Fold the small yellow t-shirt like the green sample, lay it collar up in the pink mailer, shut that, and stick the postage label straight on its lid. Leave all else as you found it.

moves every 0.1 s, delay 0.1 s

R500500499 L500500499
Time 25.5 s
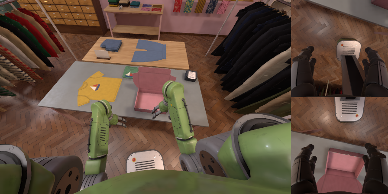C556 R529650318500600500401500488126t518426647i518574647m482574647r482426647e546615248 L444671306500600500599500512126t518574647i518426647m482426647r482574647e448623230

B501502500
B503506498
B506512497
B509519495
B513526494
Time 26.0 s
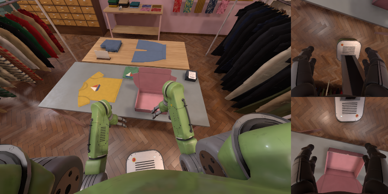C556 R529650318500600500401500488126t518426647i518574647m482574647r482426647e545615249 L443670306500600500599500512126t518574647i518426647m482426647r482574647e446623231

L496501501 B516532492
B518537491
B520541490
B523546489
B525550488
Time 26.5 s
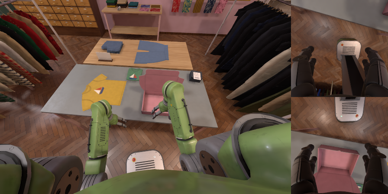C556 R529650318500600500401500488126t518426647i518574647m482574647r482426647e546615248 L444671306500600500599500512126t518574647i518426647m482426647r482574647e448623231

B527553487
B528557486
B530560485
B531562485
R499499500 B532563485
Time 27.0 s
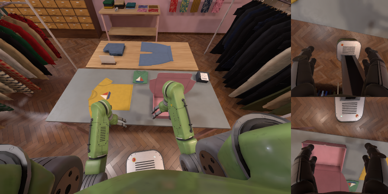C556 R529650318500600500401500488126t518426647i518574647m482574647r482426647e550615247 L444671306500600500599500512126t518574647i518426647m482426647r482574647e451623229

B532564484
B532564484
B532564484
B531562485
B530561485
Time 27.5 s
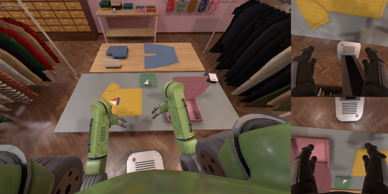C556 R529650318500600500401500488126t518426647i518574647m482574647r482426647e547615248 L444671306500600500599500512126t518574647i518426647m482426647r482574647e448623230

B529558486
B528555487
B526552487
B524548488
B522544489
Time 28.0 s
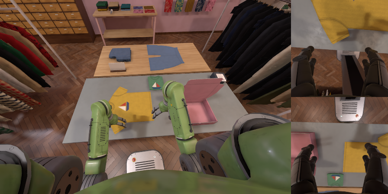C556 R530650318500600500401500488126t518426647i518574647m482574647r482426647e550615247 L444671306500600500599500511126t518574647i518426647m482426647r482574647e452623229

B520539491
B517534492
B514529493
B511523494
B508516496
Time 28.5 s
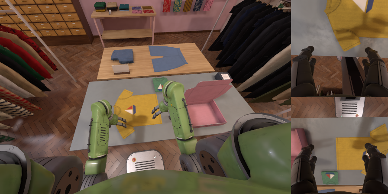C556 R530650318500600500401500488126t518426647i518574647m482574647r482426647e549615247 L445671305500600500599500511126t518574647i518426647m482426647r482574647e450623229

B505510498
hold
hold
hold
hold
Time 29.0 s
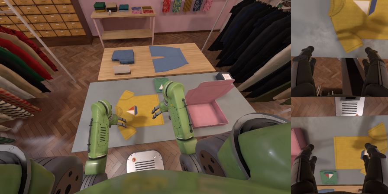C556 R530650318500600500401500488126t518426647i518574647m482574647r482426647e547615248 L445671305500600500599500511126t518574647i518426647m482426647r482574647e449623230

hold
hold
hold
R500504499e500505500 L500504499e500505500
R501512499e500512500 L501512499e500512500
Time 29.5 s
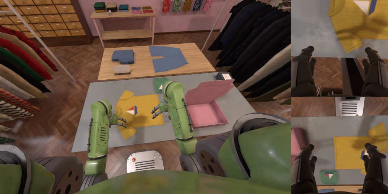C556 R529650318500600500401500488126t518426647i518574647m482574647r482426647e547614248 L444671306500600500599500512126t518574647i518426647m482426647r482574647e448623230

R501520499e500519500 L501519499e500519500
R500525500e500524500 L500524500e500523500
R500526500e500526500 L500526500e500524500
R500524500e500525500 L500525500e500524500
R500522499e500523500 L500523499e500523500
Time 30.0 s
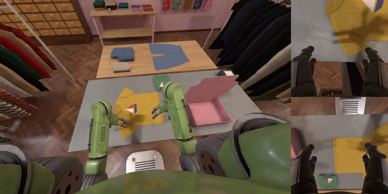C556 R529651318500600500401500488126t518426647i518574647m482574647r482426647e546616248 L444672306500600500599500512126t518574647i518426647m482426647r482574647e448623230

R500520499e500520500 L500519499e500521500
R500514499e500515500 L500513499e500518501
Re499508501 L500506499e499510501
Le500503500
hold
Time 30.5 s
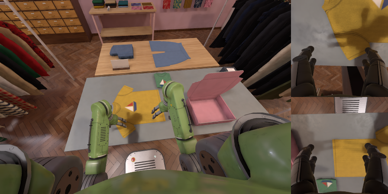C556 R529650318500600500401500488126t518426647i518574647m482574647r482426647e546615248 L444671306500600500599500512126t518574647i518426647m482426647r482574647e448624230

hold
R500502504500497500500t500503500i500498500m500498500r500502500 L499501504500497500500t500497500i500503500m500503500r500497500
R500504509500494500500t500508500i500492500m500492500r500508500 L499501510500494500500t500492500i500509500m500509500r500491500
R499506513500491500500t500512500i500488500m500488500r500512500 L498501514500491500500t500488500i500512500m500512500r500488500
R499508516500489500500t500511500i500489500m500489500r500511500 L498501517500489500500t500489500i500511500m500511500r500489500
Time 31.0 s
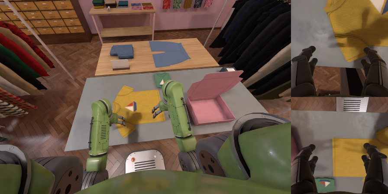C556 R529651321500600500402500482121t518432647i518568647m482568647r482432647e546616250 L444671309500600500598500518120t518568647i518432647m482432647r482568647e448624233

R499508519500487500500t500508500i500489500m500489500r500511500 L498502519500487500500t500492500i500511500m500511500r500489500
R499508519500486500500t500506500i500489500m500489500r500511500 L498502520500486500500t500494500i500511500m500511500r500489500
R499508520501486500500t500504500i500489500m500489500r500511500 L497502520501486500500t500495500i500511500m500511500r500489500
R499508520501486500500t500505500i500489500m500489500r500511500 L497502520501486500500t500495500i500511500m500511500r500489500
R499508519501486500500t500507500i500489500m500489500r500511500 L497502519500486500500t500493500i500511500m500511500r500489500
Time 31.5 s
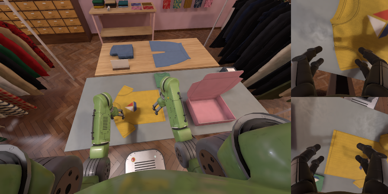C556 R528656331500600499409500458091t518444647i518551647m482551647r482449647e544618259 L442673319500600500591500542091t518556647i518449647m482449647r482551647e447626243

R499509519501486500500t500508500i500489500m500489500r500511500 L497502520500486500500t500492500i500511500m500511500r500489500
R499508519501486501500t500509500i500489500m500489500r500511500 L498502520501486500500t500491500i500510500m500510500r500490500
R498508519501486501500t500509500i500495500m500495500r500505500 L498502520501486500500t500491500i500505500m500505500r500495500
R499508519501486500500t500509500i500496500m500496500r500504500 L497501519501486501500t500491500i500504500m500504500r500496500
R499508519500487500500t500508500 L497501519501486501500t500492500
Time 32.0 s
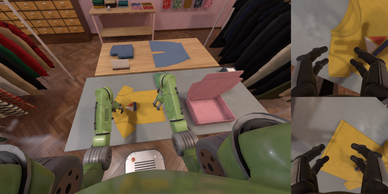C556 R528661342500600500424500435065t518457647i518538647m482538647r482462647e542619269 L441674331500600500576500565065t518543647i518462647m482462647r482538647e446628255

R499508520500487500500t500502500i500492499m500492499r500508499 L497502520500486500500t500498500i500508499m500508499r500492499
R499508520501486500500t500512498i500478495m500478495r500522495 L497502520500486500500t500488498i500521495m500521495r500479495
R499508519501486500500t500502499i500498499m500498499r500502499 L498501520501486500500t500497499i500504499m500504499r500496499
R499508519501486500500t500501500i500506501m500506501r500494501 L498501520501487500500t500499500i500494501m500494501r500506501
R499508519501486500500 L497502519501487500500
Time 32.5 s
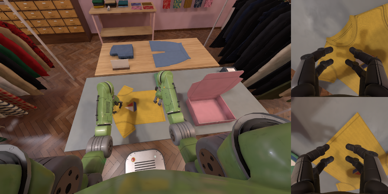C556 R527666353500600499443499418043t518467646i518526645m482526645r482474645e541619279 L440676342500600500556500583042t518533646i518474645m482474645r482526645e446628266

R499508519501486500500i500507501m500507501r500493501 L497502519501486500500
R499508519501486500500 L497502520500486500500
R498508519501486501500 L498501520500486500500
R498508520501486501500 L498501520501486500500
R499508520501487500500 L497501520501486500500
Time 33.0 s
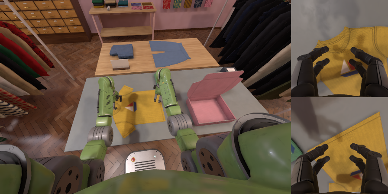C556 R527671364500600499465499406056t518464647i518536647m482536647r482464647e539618288 L438677352500600499535501594055t518536647i518465647m482465647r482536647e444627277

R500508519501487500500 L497501520501486500500
R499508519501486500500 L497502519501486500500
R499508519501486500500 L498502519501486500500
R499507519500486500500 L498501519500487500500
R499507518500487500500 L498501518500488500500
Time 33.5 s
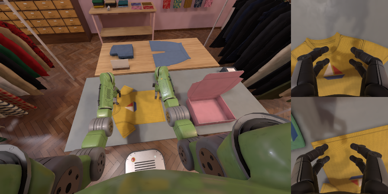C556 R526676376500600499494499400056t518464647i518536647m482536647r482464647e538616298 L437678365500600500506500600055t518536647i518464647m482464647r482536647e443624287

R499506516501489500500 L497501517501488500500
R499505512501490500500 L498501513501490500500
R500503509501492500500 L499499509501493500500
R500501504 L500499504501496500500
hold
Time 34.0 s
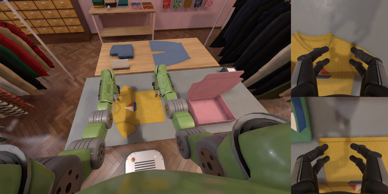C556 R526679384500600499512499401056t518464647i518536647m482536647r482464647e537612307 L436679373500600500488500599055t518536647i518464647m482464647r482536647e443620295

hold
hold
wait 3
L500499498
R501499498
hold
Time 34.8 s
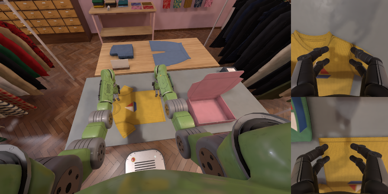C556 R525679384500600500512500401056t518464647i518536647m482536647r482464647e537612307 L436679373500600500488500599055t518536647i518464647m482464647r482536647e442620295

hold
hold
R500504499 L500504499
R500508498 L500509498
R499512498 L499512498
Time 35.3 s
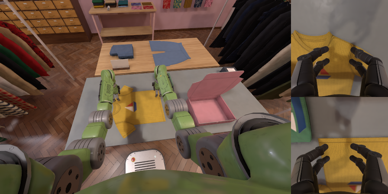C556 R526680384500600500512500401056t518464647i518536647m482536647r482464647e537613307 L436680373500600500488500599055t518536647i518464647m482464647r482536647e442620295

R499514498 L498513499
R500514499 L499514498
R500514499 L499513498
R500512498 L499512498
R500509498 L499510499
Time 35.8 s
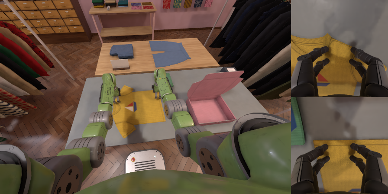C556 R525689383500600500512500401056t518464647i518536647m482536647r482464647e537615307 L435688372500600500488500599055t518536647i518464647m482464647r482536647e442622295

R500505499
L500501498
hold
L500501499
Rt500503500i500497500m500497500r500503500 Lt500497500i500503500m500503500r500497500
Rt500505500i500495500m500495500r500505500 Lt500495500i500505500m500505500r500495500
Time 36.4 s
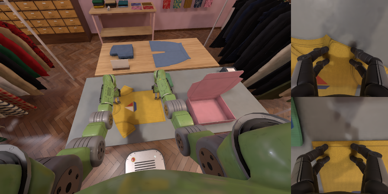C556 R525690384500600500512500401057t518464647i518536647m482536647r482464646e537615308 L435690373500600500488500599055t518536647i518465646m482464647r482536647e442622295

Rt500505500 Lt500495500
Rt500505500i500495500m500495500r500505500 Lt500495500i500505500m500505500r500495500
Rt500505500i500495500m500495500r500505500 Lt500495500i500505500m500505500r500495500
Rt500505500i500495500m500495500r500505500 Lt500495500i500505500m500505500r500495500
Rt500506500i500495500m500495500r500505500 Lt500495500i500505500m500505500r500495500
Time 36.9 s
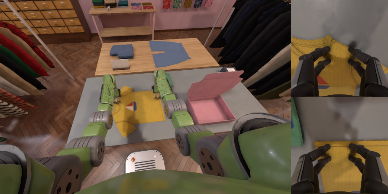C556 R525690384500600500512500401045t518470647i518532647m482532647r482469646e537615308 L435690373500600500488500599044t518529647i518469646m482469647r482531647e442622296

Rt500506500i500495500m500495500r500505500 Lt500495500i500505500m500505500r500495500
Rt500506500i500495500m500495500r500505500 Lt500495500i500505500m500505500r500495500
Rt500506500i500495500m500495500r500505500 Lt500495500i500505500m500505500r500495500
Rt500506500i500495500m500495500r500505500 Lt500495500i500504500m500505500r500495500
Rt500505500i500495500m500495500r500505500 Lt500495500i500504500m500505500r500495500
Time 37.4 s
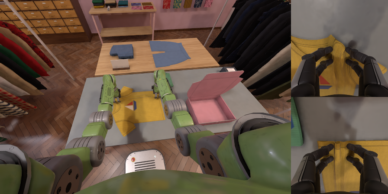C556 R525690384500600500512500401031t518479647i518525647m482526647r482476646e537615308 L435690373500600500488500599030t518521647i518476646m482475647r482524647e442622295

Rt500505500i500495500m500495500r500504500 Lt500495500i500504500m500505500r500495500
Rt500505500i500495500m500495500r500504500 Lt500495500i500504500m500505500r500495500
Rt500505500i500495500m500495500r500504500 Lt500495500i500504500m500505500r500495500
Rt500505500i500495500m500495500r500504500 Lt500495500i500504500m500505500r500495500
Rt500505500i500495500m500495500r500504500 Lt500495500i500504501m500505500r500495500
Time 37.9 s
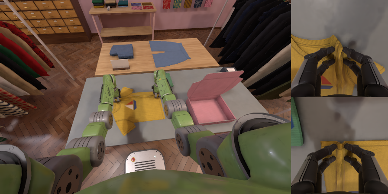C556 R525690384500600500512500401016t518487647i518519646m482519646r482482646e537615308 L435690373500600500488500599017t518514647i518481646m482481647r482518647e442622295

Rt500505500i500495500m500495500r500504500 Lt500495500i500504501m500505500r500495500
Rt500506500i500495500m500495500r500504500 Lt500495500i500504500m500505500r500495500
Rt500506500i500495500m500495500r500504500 Lt500494500i500505500m500505500r500495500
Rt500506499i500494500m500495500r500505500 Lt500494500i500506500m500506500r500495500
Rt500507499i500494500m500495500r500505500 Lt500494500m500506500r500495500
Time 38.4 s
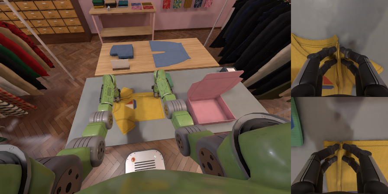C556 R525690384500600500512500401005t518493647i518514647m482513647r482487647e537615308 L435690373500600500488500599006t518507647i518485647m482487647r482511647e442622296

Rt500502499i500493499m500494500r500505500 Lt500494499i500502499m500506499r500494499
Ri500498499m500494500r500506500 Lt500498498m500507499r500493499
Rm500493499r500507499 Lt500498498m500508499r500493499
R501503498m500497499r500508499 Lm500503499r500493499
Rt500509496i500488495m500488494r500512494 Lt500491496i500512496m500513494r500488494
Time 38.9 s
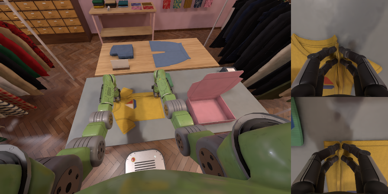C556 R525690384500600500512500401004t518494648i518514648m482510648r482490648e537615309 L435690373500600501488499599005t518505648i518485647m482489648r482508648e442622296

Rt500522487i500468483m500469481r500531481 Lt500477487i500531483m500532480r500469480
Rt500533477i500454467m500454465r500544464 Lt500466476i500545468m500546464r500456463
Rt500536473i500451461m500451459r500548459 Lt500464472i500549462m500549458r500453458
Rr500547459 Lm500549459
Rm500452460 Lt500465473i500548463
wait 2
R501497498 L500496499
R501491498 L500490499
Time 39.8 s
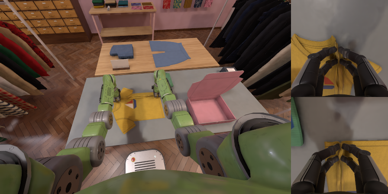C556 R525690384500600500512500401001t518496647i518513647m482509647r482492647e537615308 L435690373501600501488500599001t519503646i518486646m482490647r482507647e442622295

R500484498 L500483499
R500478498e500490500 L500479498e500498501
R501476498 L499476498
R501475498501500501500 L499474498501500501500
R500475499504500501500 L499474499503500501500
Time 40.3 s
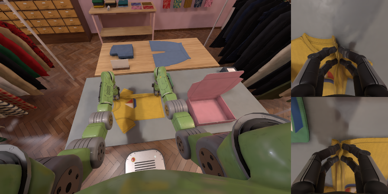C556 R525683383500600500512500401001t518496647i518513647m482509647r482492647e537613306 L435683372500600500488500599001t519503646i518486646m482490647r482507647e442622294

R500474500505500500500 L500475499505500501500
R500475499505500500500 L500475499506500501500
R500475499506500501500 L500475499506500501500
R500475500506500501500 L500475500506500500500
R501475501506500501500 L499475500505500500500
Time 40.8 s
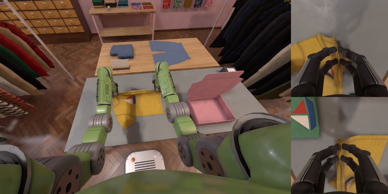C556 R525668384499600510512510401001t518495647i518512647m482509647r482492647e538612301 L434668372499599510488490599001t519503646i518486646m482490647r482507647e443622291

R500477501505500501500 L499477501505500501500
R500480500504500500500 L500479501505500501500
R500482501504500500500 L500483500504500501500
R500486500503500500500 L500486500503500500500
R500492500502500500500 L500491500
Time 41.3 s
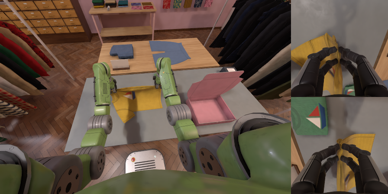C556 R525656385498598519512519403001t518495647i518512646m482508646r482492647e538611298 L434656373497598519488481597001t519503646i518486646m482490647r482507647e443621289

hold
hold
hold
R501499498
hold
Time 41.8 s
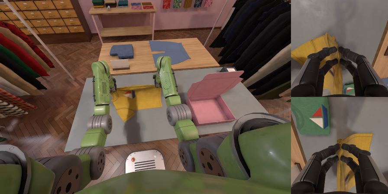C556 R525655385498598520512521403001t518495647i518512646m482508646r482492647e538611298 L434654374498598520488480597001t519503646i518486646m482490647r482507647e443620289

hold
hold
hold
R500499500 L500499499
R500494501501500500500 L500494501502500501500
R500487502503500501500 L499487503503500501500
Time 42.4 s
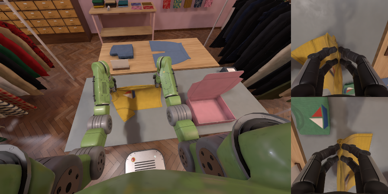C556 R525654385498598520512521403001t518495647i518512646m482508646r482492647e538611298 L434654374498598520488480597001t519503646i518486646m482490647r482507647e443621289

R500481504504500501500 L499482504504500500500
R500479505504500500500 L499478504504500500500
R499476506505500500500 L499475505505500501500
R499474507505500501500 L499474507505500501500
R499473507505500501500 L499473507505500501500
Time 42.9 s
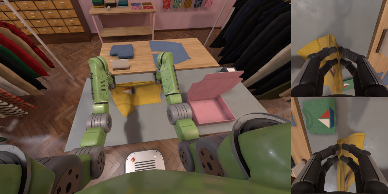C556 R525645388497596527512527405001t518495647i518512646m482508646r482492647e538609298 L434645377497596527488473595001t519503647i518486646m482490647r482507647e442618290

R499473507506500501500 L499473507505500501500
R499474506506500501500 L499473507506500501500
R500473506505500500500 L499473506506500501500
R500473507505500500500 L499474506506500501500
R499473507506500501500 L499473507505500500500
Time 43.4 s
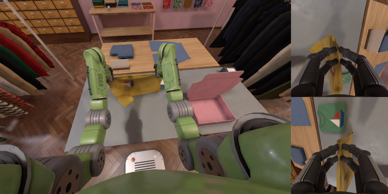C556 R524632392495593535512536407001t518495647i518512646m482508646r482492647e538604300 L433632381495593536489464593001t519503647i518486646m482490647r482507647e442613293

R499473507506500501500 L499473507505500500500
R499474507505500501500 L499474506506500501500
R499474506505500501500i500452462 L499473506506500501500
R500473506506500501500 L499473506505500501500
R500475506505500500500 L499475506505500501500m500548460
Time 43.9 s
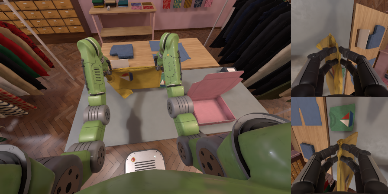C556 R523616397494589545511546412001t518495647i518512646m482508646r482492647e537599303 L433616386494589546489454588001t519503647i518487646m482490647r482507647e442608297

R499477505505500500500 L500477505505500500500
R499482504504500501500 L500481504504500500500
R500485503503500501500 L499486503503500501500i500547464
L499492501
R500497499 L500497499501499500500
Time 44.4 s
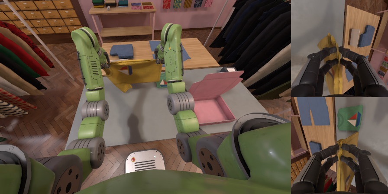C556 R523606401493585552511552415001t518495647i518512646m482508646r482492647e537596305 L432605389494585552490448585001t519503647i518487646m482490647r482507647e442603300

hold
Re500496499 Le499496499
hold
hold
R501499499
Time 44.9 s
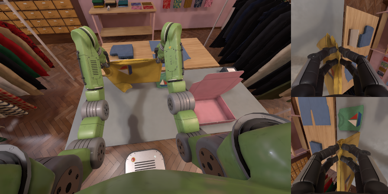C556 R523605401493585552511553416001t518495647i518512646m482508646r482492647e537594305 L432604390493585552489447584001t519503647i518487646m482490647r482507647e442603299

hold
hold
hold
hold
hold
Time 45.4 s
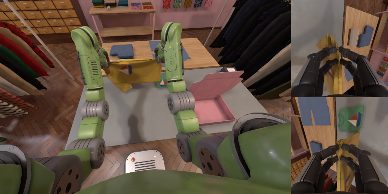C556 R523605401493585552511553416001t518495647i518512646m482508646r482492647e537594305 L432604390493585552489447584001t519503647i518487646m482490647r482507647e442603299

hold
hold
R501503496 L500503496
R501507493 L501507493
R501511490 L501510490
R501512487 L502512488
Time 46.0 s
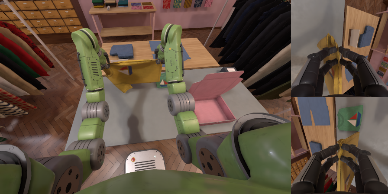C556 R523606400493585552511553416001t518495647i518512646m482508646r482492647e537596303 L432606389493585552489447584001t519503647i518487646m482490647r482507647e442604298

R502513485 L502513486
R503513485 L502513484
R503513484 L502512483
R502512482 L502511482
R502510481 L502510481
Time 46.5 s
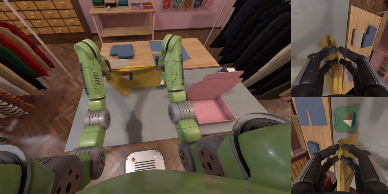C556 R524614393493585552511553416001t518495647i518512646m482508646r482492647e538603296 L433613382493585553489447584001t519503647i518487646m482490647r482507647e443612291

R503510481 L502510481
R503509480 L503510481
R503509480 L503509480
R503509480 L503508480
R503509480 L502509480
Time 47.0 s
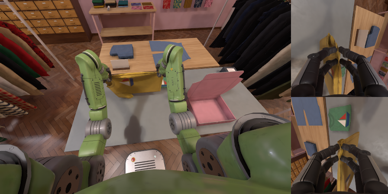C556 R525619384493585553511553416001t518495647i518512646m482508646r482492647e540610287 L434619373493585553489447584001t519503647i518487646m482490647r482507647e444619282

R503509480 L502510480
R502510480 L502510480
R502511481 L503511481
R503511482 L502511482
R503512483 L502512483
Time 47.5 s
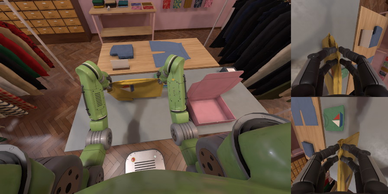C556 R527625373493585552511553416001t518495647i518512646m482508646r482492647e541615277 L436625361493585553489447584001t519503647i518487646m482490647r482507647e445625272

R502513483 L502512483
R502513483 L502513483
R502513483 L502514484
R502514484 L502514484
R502515484 L502514484
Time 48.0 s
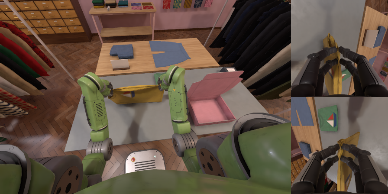C556 R528632364493585552511553416001t518495647i518512646m482508646r482492647e543620267 L437632353493585553489447584001t519503647i518487646m482490647r482507647e446630262

R502514485 L502514485
R502512487 L501512487
R502510489 L501510489
R501508492 L501508491
R501504495
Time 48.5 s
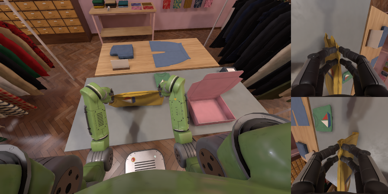C556 R529639357493585552511553416001t518495647i518512646m482508646r482492647e544624258 L437639346493585553489447584001t519503647i518487646m482490647r482507647e446635253

hold
hold
L500500499
hold
R500499499
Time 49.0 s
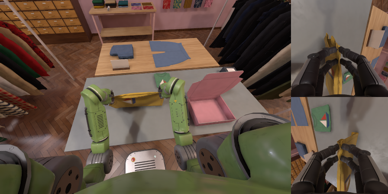C556 R529641356493585552511553416001t518495647i518512646m482508646r482492647e545625257 L438641345493585552489447584001t519503647i518487646m482490647r482507647e447635251

hold
hold
hold
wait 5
R501502496 L501502495
R501506492 L501505492
